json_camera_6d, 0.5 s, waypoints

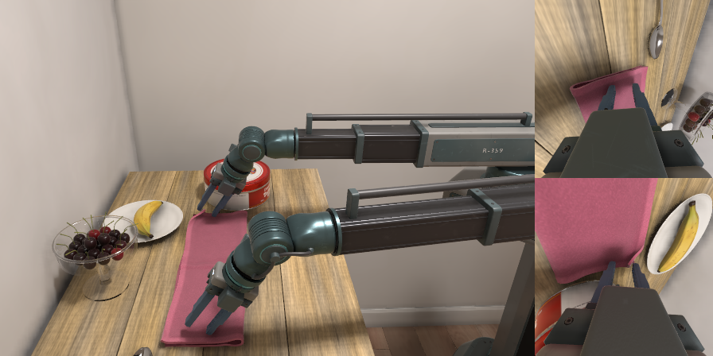R -154 80 1161, -50 67 56, -87 -41 -29, 31. L -120 264 807, -52 71 47, -85 -44 -28, 31. Camera 1499, 0 -89 -46
{"right": {"position": [-0.154, 0.080, 1.161], "rotation": [-0.036, 0.625, -0.780, -0.866, -0.408, -0.288], "gripper": 0.031}, "left": {"position": [-0.120, 0.264, 0.807], "rotation": [-0.013, 0.546, -0.837, -0.854, -0.442, -0.276], "gripper": 0.031}}

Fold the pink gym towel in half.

{"right": {"position": [-0.154, 0.049, 1.145], "rotation": [-0.036, 0.628, -0.777, -0.862, -0.413, -0.293], "gripper": 0.031}, "left": {"position": [-0.120, 0.233, 0.791], "rotation": [-0.013, 0.546, -0.838, -0.854, -0.441, -0.274], "gripper": 0.031}}
